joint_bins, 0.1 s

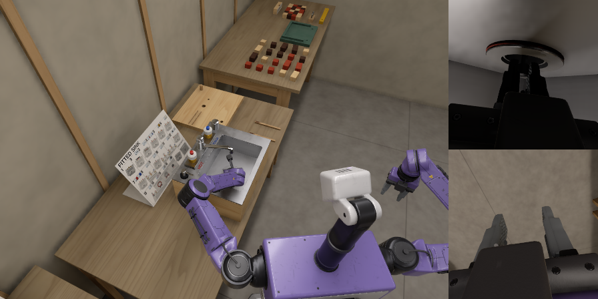R joints 99 98 104 127 49 140 13, 341 -401 328, 0 0 -100, 59 81 0, 50. L joints 98 30 47 85 -128 -43 -73, 680 198 86, 70 2 -71, -3 100 0, 14. Torso joints 764. Base. Camera -231 310 1323, 65 -5 -76, -8 -100 0

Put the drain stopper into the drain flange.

128 128 128 128 128 128 128 134 128 128 128 128 127 128 129 82 128 128 128 128
